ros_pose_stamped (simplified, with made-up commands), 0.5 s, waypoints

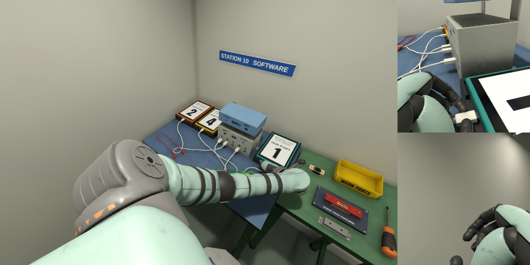R 473 -219 258, 77 34 -53, 61 -63 48, 14, tips 14 21 91, 14 58 91, 5 36 63. L 565 266 30, 59 26 -76, 39 -92 -1, 2, tips 12 -28 90, 15 -48 93, 6 -37 53. Base. Head 55 42. Camera 60 67 671, 40 62 -68, 82 -57 -4
right_pose: {position: {x: 0.4729, y: -0.2190, z: 0.2578}, orientation: {x: 0.764, y: 0.428, z: 0.480, w: 0.045}}
right_gripper: {position: 0.0137}
right_thumb: {thumb_x: 0.0143, thumb_y: 0.0208, thumb_z: 0.0906}
right_index: {index_x: 0.0143, index_y: 0.0577, index_z: 0.0912}
right_middle: {middle_x: 0.0053, middle_y: 0.0365, middle_z: 0.0625}
left_pose: {position: {x: 0.5647, y: 0.2659, z: 0.0298}, orientation: {x: -0.921, y: -0.184, z: -0.336, w: 0.074}}
left_gripper: {position: 0.0019}
left_thumb: {thumb_x: 0.0120, thumb_y: -0.0284, thumb_z: 0.0904}
left_index: {index_x: 0.0153, index_y: -0.0485, index_z: 0.0929}
left_middle: {middle_x: 0.0056, middle_y: -0.0374, middle_z: 0.0525}
base: {forward: 0.0000, left: 0.0000, turn_left: 0.000}
head: {pan: 0.967, tilt: 0.725}

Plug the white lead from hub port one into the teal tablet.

right_pose: {position: {x: 0.4736, y: -0.2188, z: 0.2576}, orientation: {x: 0.764, y: 0.428, z: 0.480, w: 0.046}}
right_gripper: {position: 0.0135}
right_thumb: {thumb_x: 0.0143, thumb_y: 0.0210, thumb_z: 0.0905}
right_middle: {middle_x: 0.0055, middle_y: 0.0366, middle_z: 0.0620}
left_pose: {position: {x: 0.5708, y: 0.2672, z: 0.0296}, orientation: {x: -0.922, y: -0.188, z: -0.330, w: 0.076}}
left_gripper: {position: 0.0000}
left_thumb: {thumb_x: 0.0193, thumb_y: -0.0547, thumb_z: 0.0699}
left_index: {index_x: 0.0225, index_y: -0.0220, index_z: 0.0677}
left_middle: {middle_x: 0.0055, middle_y: -0.0374, middle_z: 0.0524}
head: {pan: 0.966, tilt: 0.725}
